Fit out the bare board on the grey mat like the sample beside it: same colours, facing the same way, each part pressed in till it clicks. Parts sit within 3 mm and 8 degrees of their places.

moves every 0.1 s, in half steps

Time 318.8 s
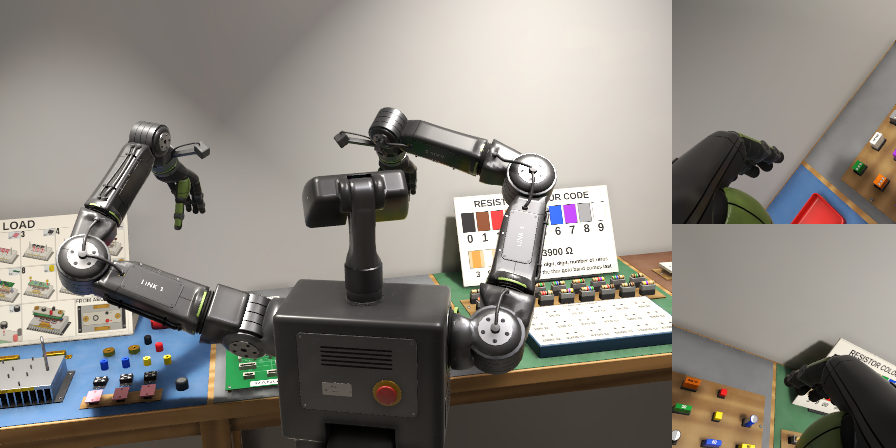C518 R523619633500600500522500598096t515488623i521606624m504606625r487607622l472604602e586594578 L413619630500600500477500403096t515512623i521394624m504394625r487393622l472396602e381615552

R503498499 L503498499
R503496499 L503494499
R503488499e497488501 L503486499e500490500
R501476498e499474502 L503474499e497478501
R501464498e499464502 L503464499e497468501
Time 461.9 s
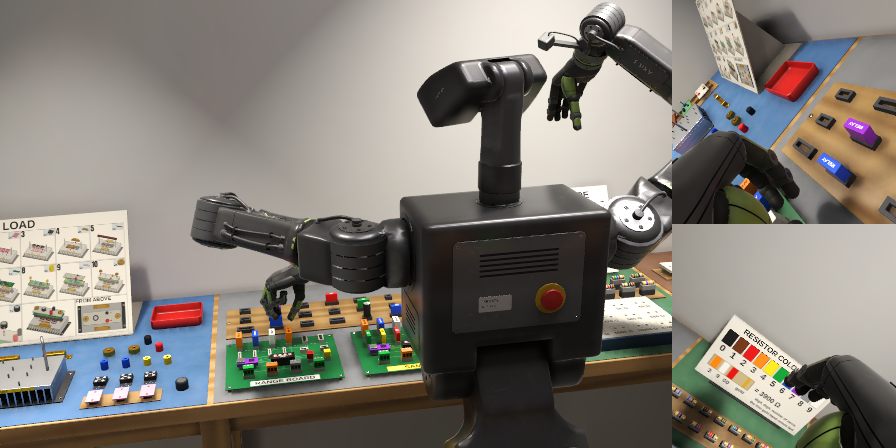C518 R614574624500600500487500599096t515488623i521606624m504606625r487607622l472604602e671571568 L462675620489599501594510467017t514470624i523438625m504438625r490459560l478459554e440601562

L480498556501576496500i501499500m502498500r500501506l501502506e470488459
L480498559501578496500m502499500r500501505e471492457
L480498559499578494500r500501504e474496459
L481496557499576494500r500500502l500500502e482492469
L482498553499570497500r500500501
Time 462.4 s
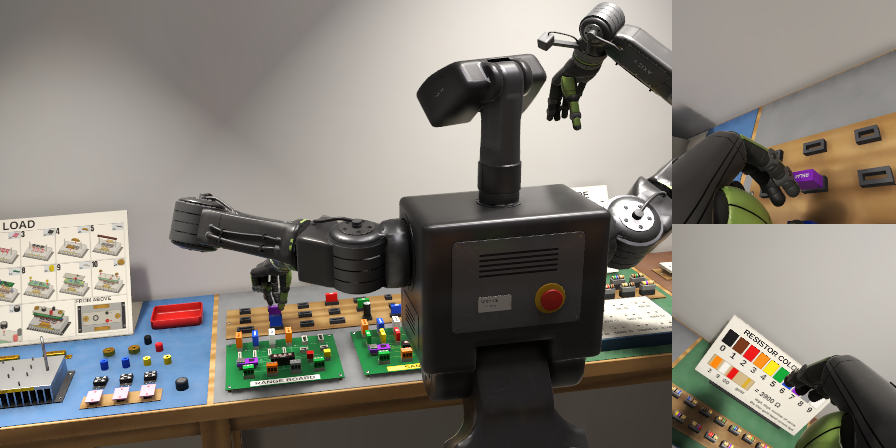C518 R614573624500600500487500599096t515488623i521606624m504606625r487607622l472604602e671570568 L457675636496600505549506413018t515470624i524437625m506437625r490460566l478461559e433598552

L485500545499560497500
L489498536498548496500
L493498529499538497500
L496500521500526500500
L498500511500516500500
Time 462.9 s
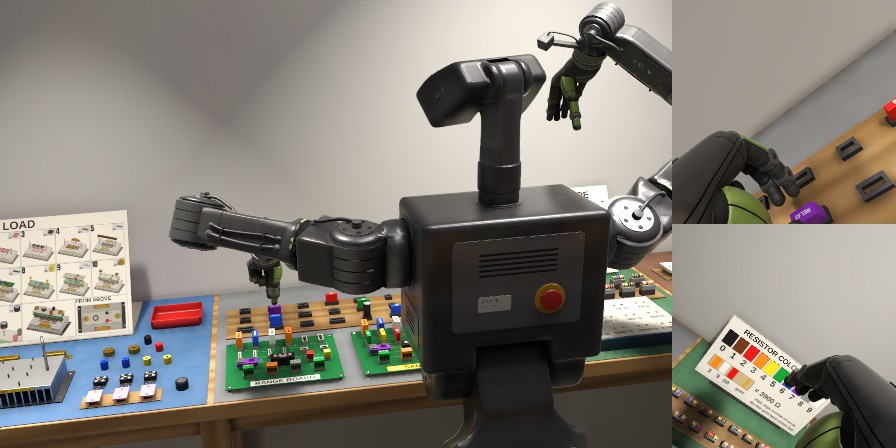C518 R614573624500600500487500599096t515488623i521606624m504606625r487607622l472604602e671571568 L455676645499600504514504401018t515470624i524437625m506437625r490460566l478461560e433598552

L498498503500508500500
L498498499
hold
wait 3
L504498498
hold
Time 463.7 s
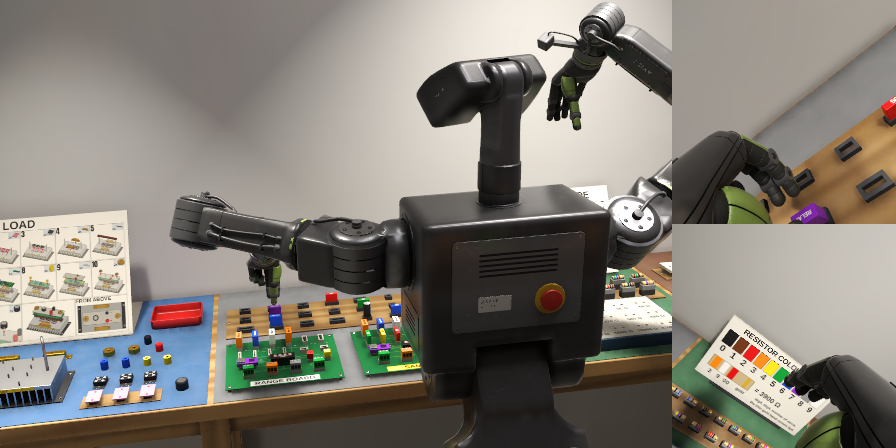C518 R614573624500600500487500599096t515488623i521606624m504606625r487607622l472604602e671571568 L455676645499600504511504401018t515470624i524437625m506437625r490460566l478461560e434598552

hold
hold
L499506497
L501516496
L501522496
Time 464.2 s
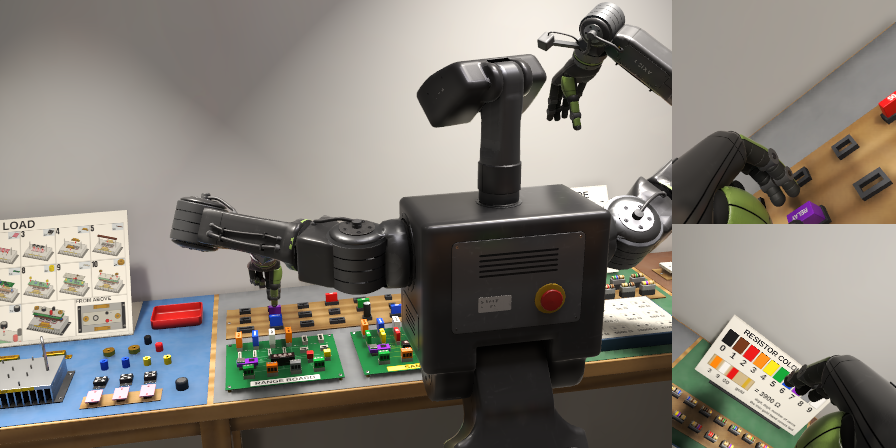C518 R614573624500600500487500599096t515488623i521606624m504606625r487607622l472604602e671571568 L455678645499600504512504401018t515470624i524437625m506437625r490460566l478461560e434599552

L499522497e507502512
L498518499e507502512
L500510500e502508504
Le502506504
hold
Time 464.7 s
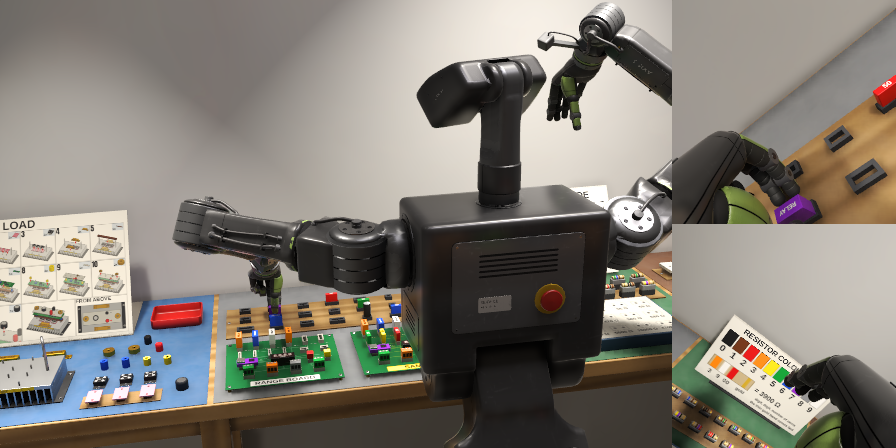C518 R614573624500600500487500599096t515488623i521606624m504606625r487607622l472604602e671571568 L455682645499600504511504401018t515470624i524437625m506437625r490460566l478461560e435600554

hold
hold
Lt500495500i500504500m500504500
hold
Lt500495500i500504500m500504500
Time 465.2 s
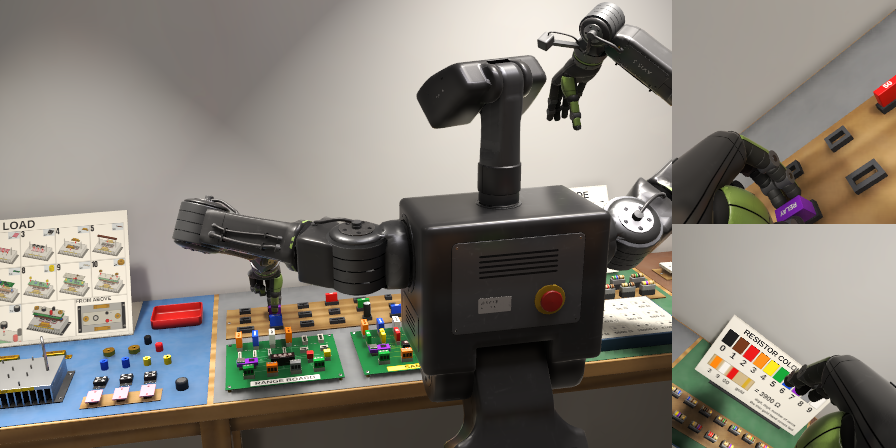C518 R614573624500600500487500599096t515488623i521606624m504606625r487607622l472604602e671571568 L455682645500600504511504401012t515467625i524440625m506439625r490460566l478461560e435600554

Li500504500m500504500
Li499500500m500501500
Lt501489496i499504498m500504498r500500499l501500499
Lt502480493i498508497m500507496r500500497l501500497
Lt503476490i498511496m499510495
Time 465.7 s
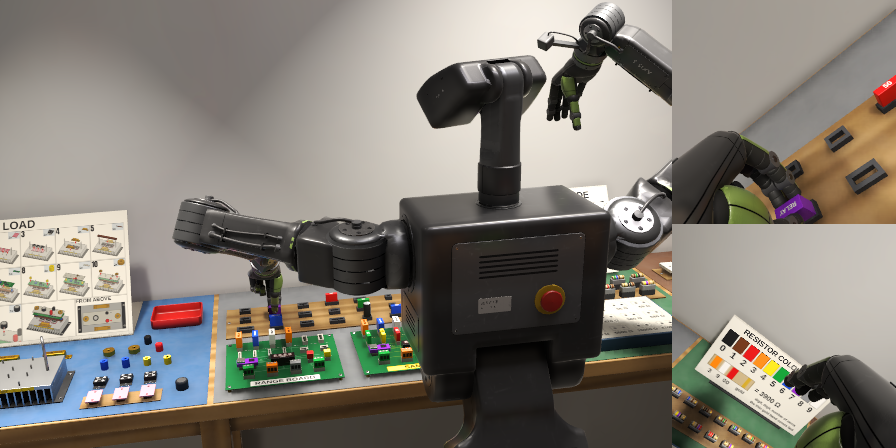C518 R614573624500600500487500599096t515488623i521606624m504606625r487607622l472604602e671571568 L455682645500600504511504401008t515464624i524441625m506441625r490460565l479461559e435600554

L501496498r500500497l501500497
L501488498i498512496m499511495r500500497l501499497
L502476497500502500500t502478491
L502460494500506500500r500500497l500500498
L505448489500512500500l500500498
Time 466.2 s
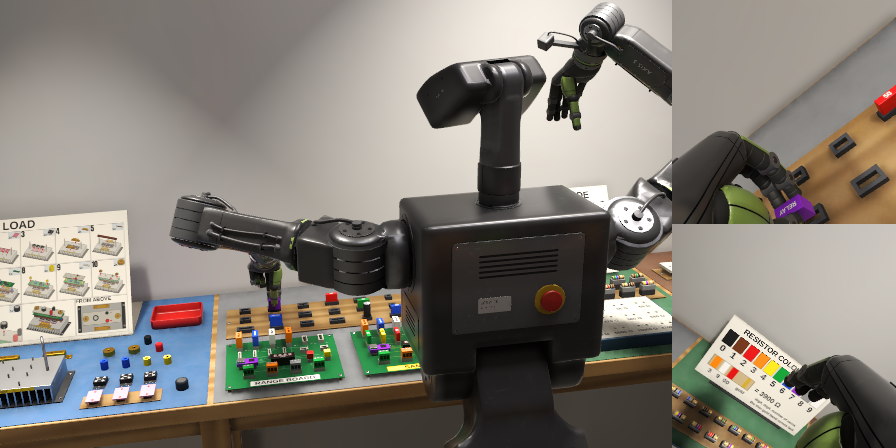C518 R614574624500600500487500599096t515488623i521606624m504606625r487607622l472604602e671571568 L455676644500600504508504400007t515464624i524441625m506441625r490460560l479461554e434598552

L515454474500530500500r500499497l500500498
L523468458500552500500
L527484451500562500500
L527492451500562500500r499499498l500499499
L529498449500566500500e483540467
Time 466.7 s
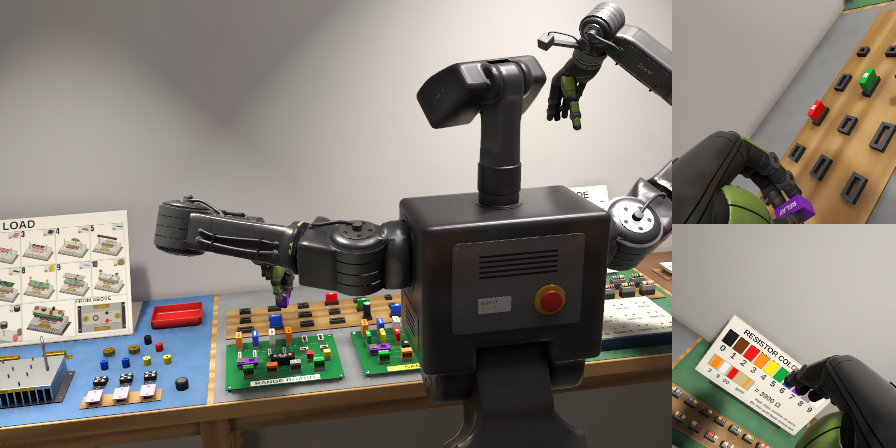C518 R614573624500600500487500599096t515488623i521606624m504606625r487607622l472604602e671571568 L461670633501600504460504408007t515464624i524441625m506441625r490459557l479460552e429597542

L531498446500572500500
L531498442500576500500r500498499l500499499
L534498441500578500500
L533500443500576500500
L530502448498568499500
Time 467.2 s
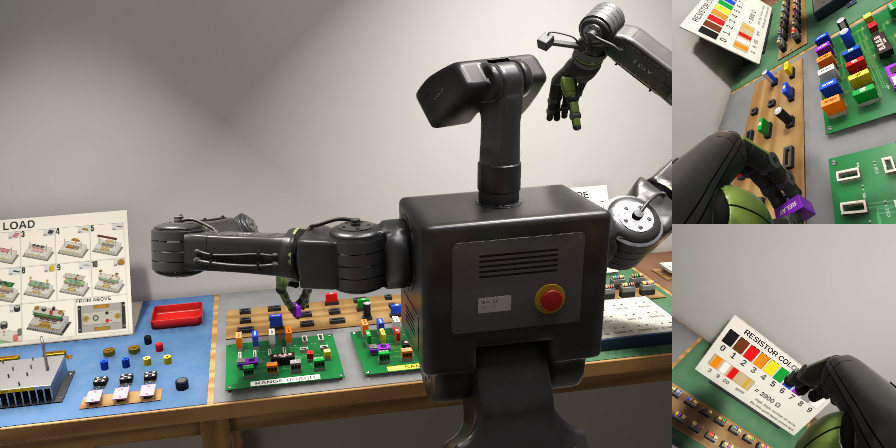C518 R614573624500600500487500599096t515488623i521606624m504606625r487607622l472604602e671571568 L470670618503600503411504455007t515464624i524441625m506441625r490457556l478459551e427604538

L524508456498556499500
L519514464500546500500
L515518474500534500500e506506516
L508520484500520500500e506502513
L504514491
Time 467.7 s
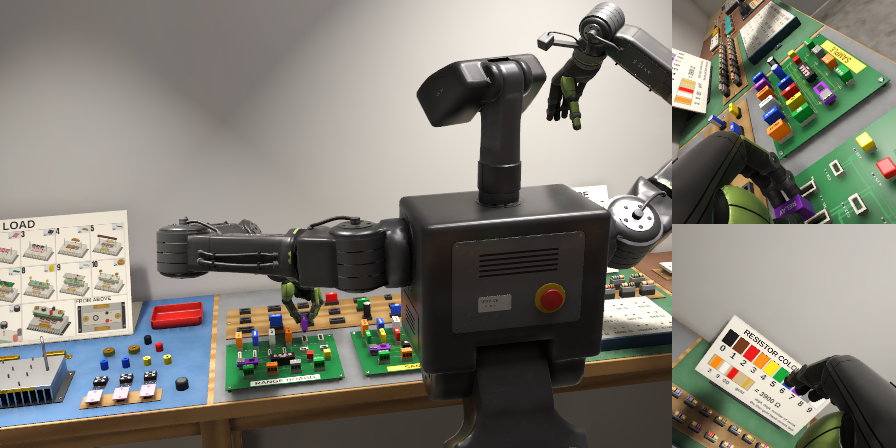C518 R614573624500600500487500599096t515488623i521606624m504606625r487607622l472604602e671570568 L474675611504600502401505486007t515464624i524441625m506441625r490457556l478459551e428606541

L503506495498502499500
hold
hold
hold
L498506499
L497514498498500499500
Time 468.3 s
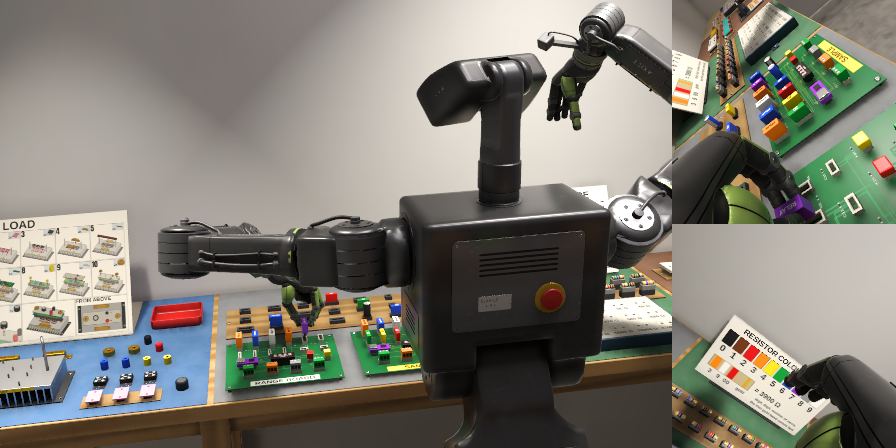C518 R614573624500600500487500599096t515488623i521606624m504606625r487607622l472604602e671570568 L474677611505600501401505486007t515464624i524441625m506441625r490457556l478459551e429607541

L497516498497500498500
L498510499
L501508498t501479492i497513495
L499508497499500502500
L498512496
